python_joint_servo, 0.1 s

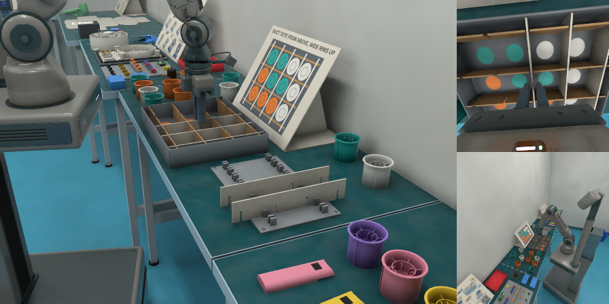R joints -10 32 -12 126 15 23 -30, 459 -1 816, 0 0 -100, 27 -96 0, 13. Torso joints 493. Base. Camera 423 -1113 1236, 9 90 -43, 99 -10 -1
arm.servo_j([-0.171, 0.556, -0.202, 2.202, 0.264, 0.406, -0.517])
arm.gripper.move(0.013)
torso.move(0.493)
base.move(0.000, 0.000, 0.000)

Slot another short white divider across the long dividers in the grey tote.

arm.servo_j([-0.180, 0.462, -0.247, 2.183, 0.216, 0.518, -0.504])
arm.gripper.move(0.018)
